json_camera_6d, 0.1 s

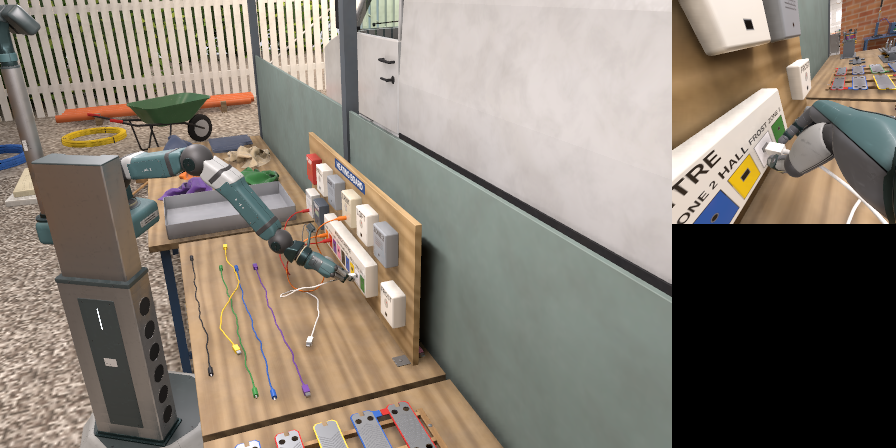R 38 162 1712, 75 39 53, 42 35 -84, 12, tips 16 29 124, 15 66 126, 7 45 64. Base. Camera 964, -4 -91 -40
{"arm": {"position": [0.038, 0.162, 1.712], "rotation": [0.514, -0.852, -0.097, 0.418, 0.347, -0.840], "gripper": 0.012, "thumb": [0.016, 0.029, 0.124], "index": [0.015, 0.066, 0.126], "middle": [0.007, 0.045, 0.064]}, "base": [0.000, 0.000, 0.000]}

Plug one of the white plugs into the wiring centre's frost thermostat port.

{"arm": {"position": [0.024, 0.166, 1.710], "rotation": [0.516, -0.851, -0.101, 0.412, 0.349, -0.842], "gripper": 0.010, "thumb": [0.015, 0.029, 0.124], "index": [0.015, 0.066, 0.126], "middle": [0.007, 0.042, 0.070]}, "base": [0.000, 0.000, 0.000]}
